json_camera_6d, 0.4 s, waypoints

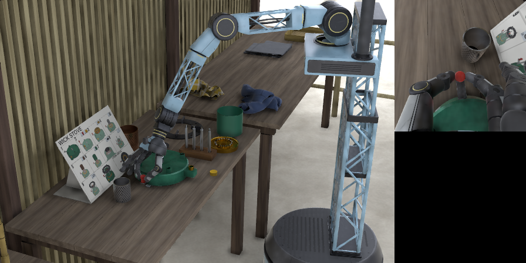R -232 191 2702, -34 93 -13, -83 -24 50, 18, tips 0 -22 175, 30 95 176, 0 19 177, -30 95 176. Base. Camera 1420, 0 -90 -43
{"arm": {"position": [-0.232, 0.191, 2.702], "rotation": [-0.432, -0.282, -0.856, -0.833, -0.238, 0.499], "gripper": 0.018, "thumb": [0.000, -0.022, 0.175], "index": [0.030, 0.095, 0.176], "middle": [0.000, 0.019, 0.177], "ring": [-0.030, 0.095, 0.176]}, "base": [0.000, 0.000, 0.000]}

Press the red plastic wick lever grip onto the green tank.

{"arm": {"position": [-0.233, 0.192, 2.703], "rotation": [-0.442, -0.284, -0.851, -0.827, -0.238, 0.509], "gripper": 0.037, "thumb": [0.000, -0.034, 0.175], "index": [0.030, 0.108, 0.169], "middle": [0.000, 0.031, 0.177], "ring": [-0.030, 0.109, 0.169]}, "base": [0.000, 0.000, 0.000]}
